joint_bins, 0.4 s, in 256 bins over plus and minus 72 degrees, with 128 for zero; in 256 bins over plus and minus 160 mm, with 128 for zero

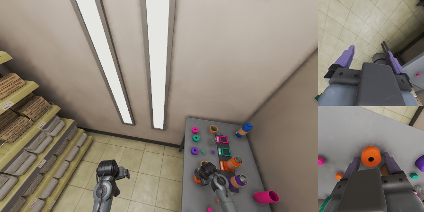R joints -13 3 15 89 -24 -76 -81, 331 -334 854, 0 -1 -100, 100 2 0, 74. L joints 2 1 -13 101 5 -102 9, 432 167 1009, 0 0 -100, 0 -100 0, 94. Torso joints 666. Base. Head -15 48. Camera 236 -20 1798, 64 -17 -75, -25 -97 0

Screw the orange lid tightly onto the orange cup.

129 130 126 122 129 132 128 202 128 128 128 128 128 128 128 255 128 128 128 128 128 128
